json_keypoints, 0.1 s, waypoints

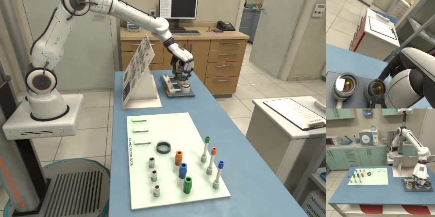R 744 173 70, 0 1 -100, 93 -37 0, 27, tips 21 33 176, 21 99 178, 9 64 89, -14 61 80, -31 59 72. Base. Camera 440 -939 541, 15 84 -52, 99 -16 4
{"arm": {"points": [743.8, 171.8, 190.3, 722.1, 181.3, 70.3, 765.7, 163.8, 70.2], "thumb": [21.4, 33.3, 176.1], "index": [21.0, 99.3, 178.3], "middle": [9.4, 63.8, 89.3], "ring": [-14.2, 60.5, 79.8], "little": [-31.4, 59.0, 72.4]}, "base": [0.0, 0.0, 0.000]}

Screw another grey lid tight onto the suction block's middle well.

{"arm": {"points": [743.5, 173.8, 190.1, 731.2, 182.6, 70.0, 755.7, 163.2, 70.2], "thumb": [22.3, 46.0, 173.8], "index": [23.8, 83.2, 175.0], "middle": [9.4, 63.8, 89.2], "ring": [-14.3, 60.9, 79.6], "little": [-30.3, 59.1, 72.8]}, "base": [0.0, -0.2, 0.000]}
